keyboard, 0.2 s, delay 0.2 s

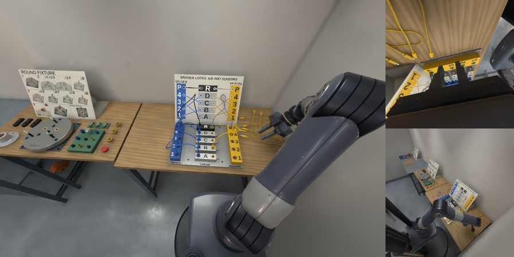R 356 547 403, -54 84 -1, 2 0 -100, 30. Base. Camera 663, 0 78 63, 100 0 0

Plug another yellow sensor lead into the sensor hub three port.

> f18 w16 i1 e6 j5
